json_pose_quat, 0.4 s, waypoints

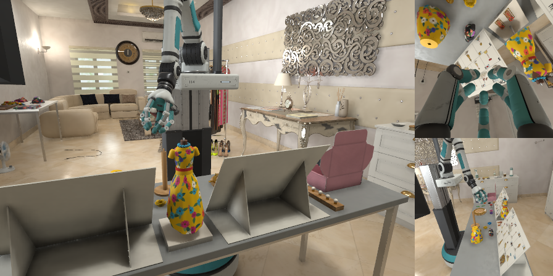R 455 -290 321, 49 -36 -79, 81 -15 57, 35, tips 0 -25 146, 24 -8 147, 15 20 146, -15 21 146, -24 -8 147. Base. Camera 1306 -432 493, -90 37 -24, 38 93 1
{"arm": {"position": [0.455, -0.290, 0.321], "rotation": [0.309, 0.755, 0.572, 0.090], "gripper": 0.035, "thumb": [0.000, -0.025, 0.146], "index": [0.024, -0.008, 0.147], "middle": [0.015, 0.020, 0.146], "ring": [-0.015, 0.021, 0.146], "little": [-0.024, -0.008, 0.147]}, "base": [0.000, 0.000, 0.000]}

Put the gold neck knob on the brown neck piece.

{"arm": {"position": [0.427, -0.302, 0.227], "rotation": [0.205, 0.662, 0.721, 0.010], "middle": [0.015, 0.021, 0.146], "ring": [-0.015, 0.021, 0.147], "little": [-0.024, -0.007, 0.146]}}
